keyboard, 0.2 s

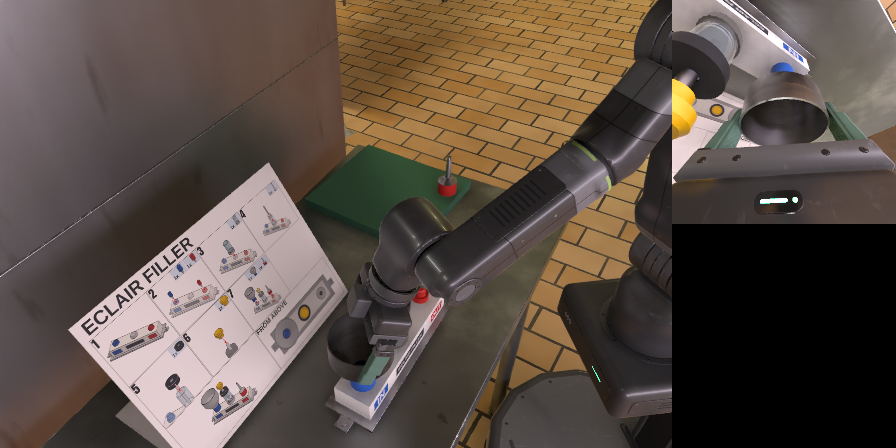R -11 677 482, -36 93 -5, 14 0 -99, 100. Camera 1668, -5 67 74, 100 7 0

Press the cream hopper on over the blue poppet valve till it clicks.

> f4 x11
